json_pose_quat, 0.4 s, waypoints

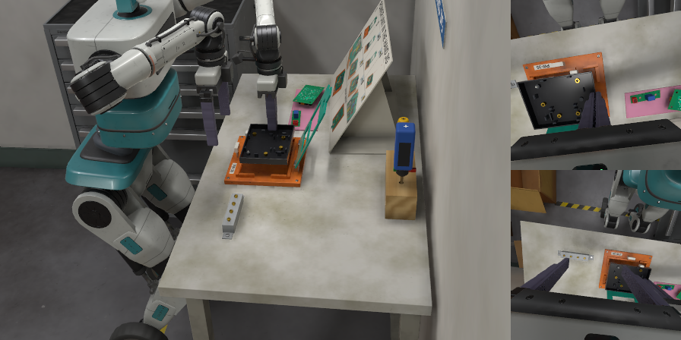R 331 -237 207, 0 0 -100, 0 100 0, 128. L 419 -8 72, 0 0 -100, 0 100 0, 2. Base. Camera 699 -1531 1000, -18 80 -57, 98 17 -7
{"right": {"position": [0.331, -0.237, 0.207], "rotation": [0.001, 0.001, 1.000, 0.000], "gripper": 0.128}, "left": {"position": [0.419, -0.008, 0.072], "rotation": [0.001, 0.001, -1.000, -0.002], "gripper": 0.002}, "base": [0.000, 0.000, 0.000]}

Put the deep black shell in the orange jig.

{"right": {"position": [0.331, -0.236, 0.207]}, "left": {"position": [0.415, -0.004, 0.048], "rotation": [0.001, 0.003, -1.000, 0.001], "gripper": 0.000}}
